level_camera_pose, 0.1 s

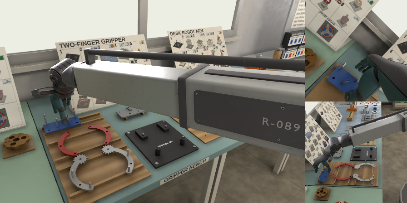R -316 458 711, 1 100 0, -56 0 83, 71, tips 15 5 122, 21 91 123, 4 91 123, -12 91 120, -28 92 103. Base. Camera 510, 2 48 88, 100 -5 0
R421615428501600500444500583071t500500500i500500500m500500500r500500500l500500500 B500500500

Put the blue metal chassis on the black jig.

R421621428500600500444500583072r500501500l500501500
